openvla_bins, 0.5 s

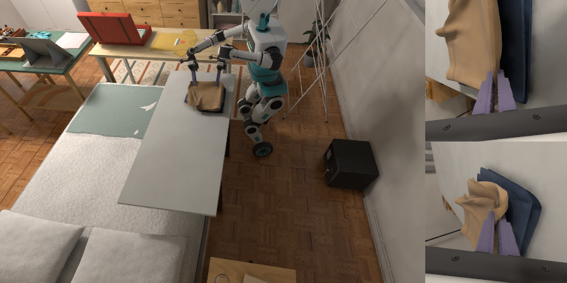R -140 -454 1839, 12 99 -1, 16 -1 99, 7. L 34 -447 1822, -17 96 22, 3 -22 98, 7. Base. Camera 2039, -4 -60 -80

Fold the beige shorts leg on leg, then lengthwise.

129 128 132 127 129 129 11 128 128 131 127 128 128 11 128 128 128
